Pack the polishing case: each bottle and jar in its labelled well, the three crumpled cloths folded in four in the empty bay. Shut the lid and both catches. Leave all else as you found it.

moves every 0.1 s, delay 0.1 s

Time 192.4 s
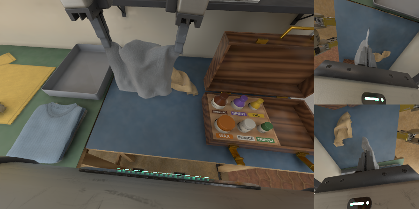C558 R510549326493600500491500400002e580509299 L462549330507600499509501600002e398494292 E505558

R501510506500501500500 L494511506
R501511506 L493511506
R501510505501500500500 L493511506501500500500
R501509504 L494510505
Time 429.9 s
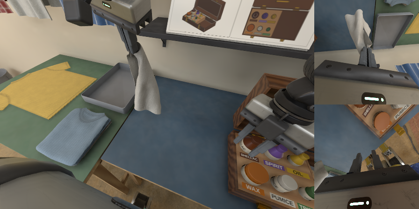C548 R553576283486599491555500416030e617537246 L481534330504592538416482552002e407487300 E520548

L503499503500482494500
L502500503500483494500
L501501504500483494500
L501501504499482494500
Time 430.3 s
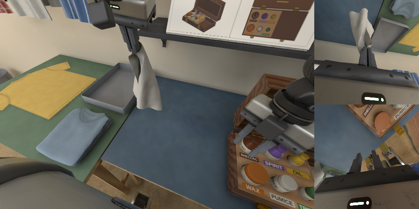C548 R553576283486599491555500416030e617537246 L482534331502592539404490527002e409485300 E520548

L502500503499482494500
L502500503500482494500
L502500503500483494500e504495497
L502500503500483494500
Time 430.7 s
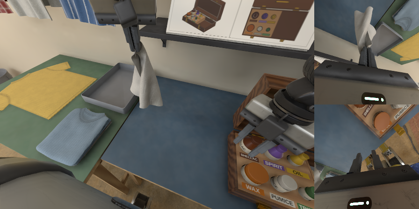C548 R553576283486599491555500416030e617537246 L482534333500592538400499500002e411484301 E520548

L502500503500484494500
L501501502500486495500
L501501502500489496500
L501500501500492497500
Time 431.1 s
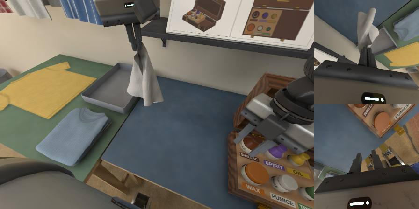C548 R553575283486599491555500416030e617537246 L483534334498593538403507478002e413482300 E520548

L500500501500495498500
hold
hold
hold
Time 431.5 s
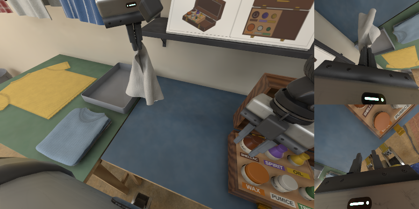C548 R553575283486599491555500416030e617537246 L483534334498593538405510472002e413482300 E520548

hold
hold
hold
hold
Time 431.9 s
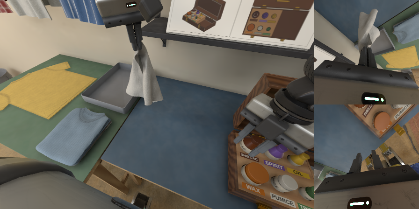C548 R553575283486599491555500416030e617537246 L483534334498593538405510472002e413482300 E520548

hold
hold
hold
hold
hold
